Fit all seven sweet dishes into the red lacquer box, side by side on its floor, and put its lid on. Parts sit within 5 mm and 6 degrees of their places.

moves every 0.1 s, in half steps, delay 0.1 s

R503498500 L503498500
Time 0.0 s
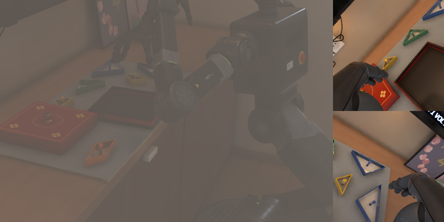C525 R513640761500600500417500555096t515488623i521606624m504606625r487607622l472604602e580601812 L479648660500600500583500445096t515512623i521394624m504394625r487393622l472396602e511650588

B499503503
B498510510
B495520520
B492530531
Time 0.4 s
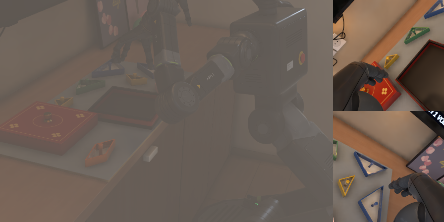C525 R511640757500600500416500554096t515488623i521606624m504606625r487607622l472604602e577601810 L479648656500600500584500446096t515512623i521394624m504394625r487393622l472396602e512650585

B490539540
B488546547
B485552554
L502498499 B484555558
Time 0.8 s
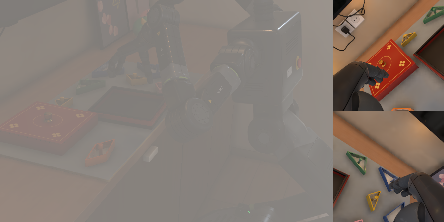C525 R498640727500600500410500543096t515488623i521606624m504606625r487607622l472604602e559601791 L479648622500600500590500457096t515512623i521394624m504394625r487393622l472396602e520650560

B483559561
B483559561
B483558561
B484555558
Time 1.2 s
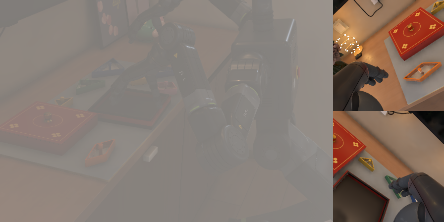C525 R486640682500600500403500525096t515488623i521606624m504606625r487607622l472604602e535601757 L487648576500600500597500475096t515512623i521394624m504394625r487393622l472396602e538650523

B485552553
B487545546
B490538539
B493529530
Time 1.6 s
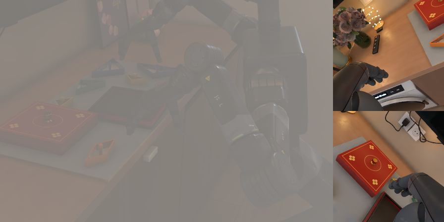C525 R484640643500600500401500510096t515488623i521606624m504606625r487607622l472604602e520601724 L501648538500600500599500490096t515512623i521394624m504394625r487393622l472396602e560650493

B495519520
B498509510
hold
hold
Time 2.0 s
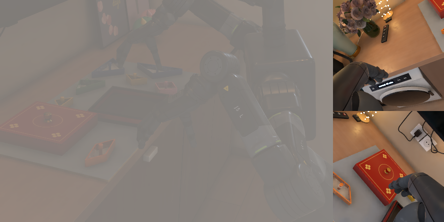C525 R484640631500600500400500505096t515488623i521606624m504606625r487607622l472604602e515602710 L506648527500600500600500495096t515512623i521394624m504394625r487393622l472396602e571649481

hold
hold
hold
hold
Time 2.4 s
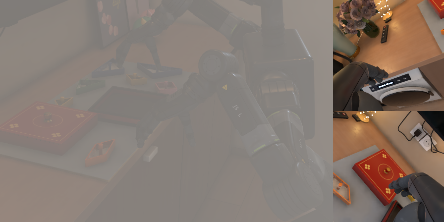C525 R484640631500600500400500505096t515488623i521606624m504606625r487607622l472604602e514601709 L506648527500600500600500495096t515512623i521394624m504394625r487393622l472396602e571650482

hold
hold
R501498502 L501498502
Ri501500500r500487501l500497502
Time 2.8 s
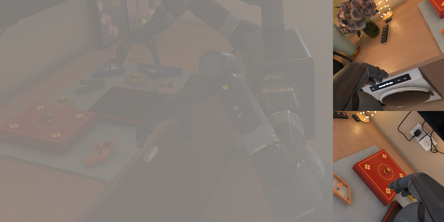C525 R484640631500600500400500505096t515488623i521606624m504606625r487607622l472604602e515601709 L506648527500600500600500495096t515512623i521394624m504394625r487393622l472396602e570650482

Ri502500500m501500500r500460494l502476507
Ri502500500m502500500r502439468l506444494
Rm502500500r503449451l507439465
Rr502476453l504462454
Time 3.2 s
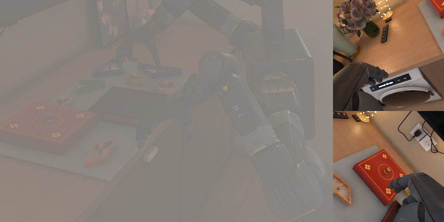C525 R484640631500600500400500505096t515488623i523605624m506606625r489545593l477548596e515601709 L506648527500600500600500495096t515512623i521394624m504394625r487393622l472396602e571650482

Rr501495474l501490464
Rl500500488
Rt500501500i501497501m500499500r500500497l501501495
R491498491500496500500t500506501i501490501m500493500
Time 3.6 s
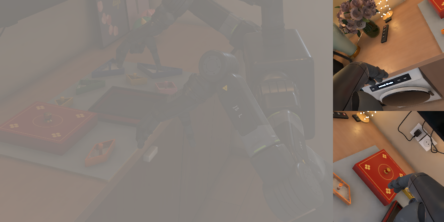C525 R484640631500600500400500505096t515488623i523605624m506606625r490540567l478538562e515601709 L506648527500600500600500495096t515512623i521394624m504394625r487393622l472396602e571650482

R474498477500488500500t500511501i500485501m500488500
R453500460500480500500t500515501i500488500m500488500
R437500444500472500500t500513500i500489500m500488500
R430508437498470501500t500512500i500489500m500488500
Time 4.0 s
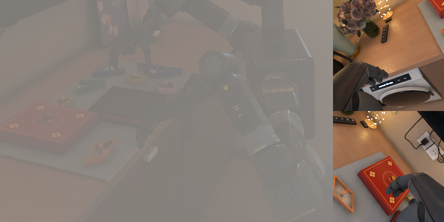C525 R477640625501600501400501494076t515501624i524590625m506594625r490540566l479539560e512603705 L506648527500600500600500495096t515512623i521394624m504394625r487393622l472396602e571650482

R429520436498468501500t500513500i500489500m500488500
R440546445498470501500t500513500i500489500m500488500
R452572458498476501500t500511500i500488500m500488500
R467590472498480501500t500509500i500493500m500488500
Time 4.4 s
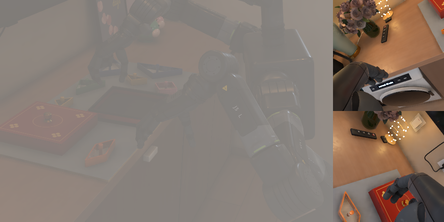C525 R463647612501600501404501473046t515516624i524576626m506579625r490540566l479539560e506609696 L506648527500600500600500495096t515512623i521394624m504394625r487393622l472396602e570650482

R479598481498482501500t500508500i500494500m500495500
R489602488498484504500t500502500m500495500
R494602492500486503500t500503500
R498596497498488501500t500503499i500497499m500497499l500500499
